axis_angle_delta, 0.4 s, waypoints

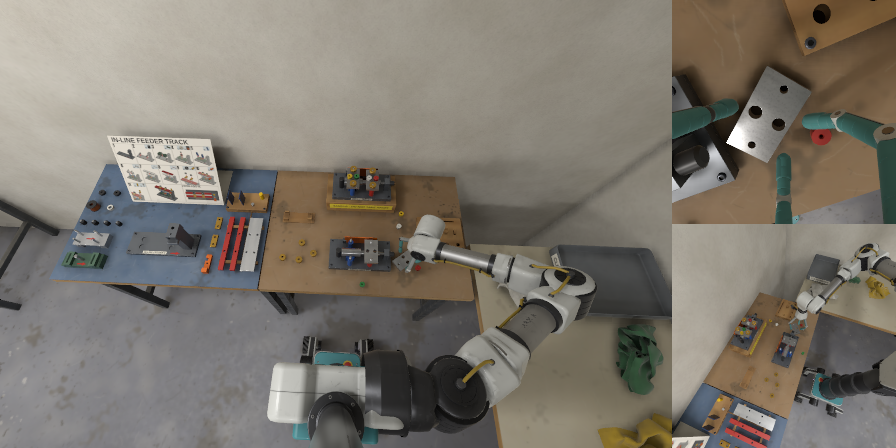R 465 -274 34, 0 0 -100, -79 -61 0, 61, tips 0 -57 200, 23 14 199, -24 13 199. Base. Camera 40 -6 1172, 45 3 -89, 5 -100 -1

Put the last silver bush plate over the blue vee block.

position: 0.0 0.0 -2.1; gripper: 6.2; thumb: 0.0 -0.1 0.0; index: 0.0 0.0 0.0; middle: 0.0 0.0 0.0
